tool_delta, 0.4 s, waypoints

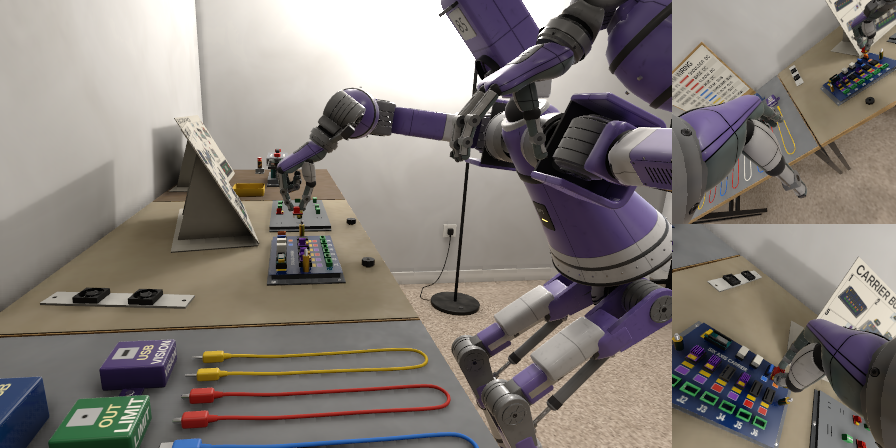R -84 210 926, 0 100 0, -99 0 -11, 2, tips 15 34 124, 16 57 126, 6 45 63, -10 43 56. L 223 58 601, 0 100 0, 99 0 10, 96, tips 15 12 123, 21 -106 124, 4 -106 125, -13 -107 122. Base. Camera 317, 0 26 96, 100 -1 0

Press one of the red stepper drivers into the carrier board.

R565488532500500500498t501511497i502487495m500500500r500500500 L500500500500500500500t500500500m500500500 B500500500
